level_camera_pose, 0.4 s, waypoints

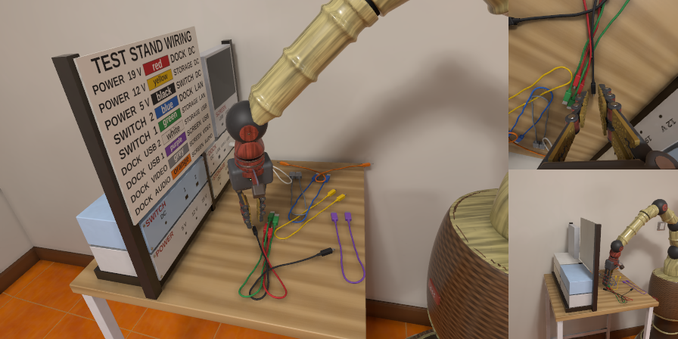R -52 485 645, -5 97 22, -97 0 -25, 19. Base. Camera 549, -5 48 88, 99 10 0
R487621411495597522403500475019 B500500500

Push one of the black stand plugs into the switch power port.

R487626410494598521402499478019
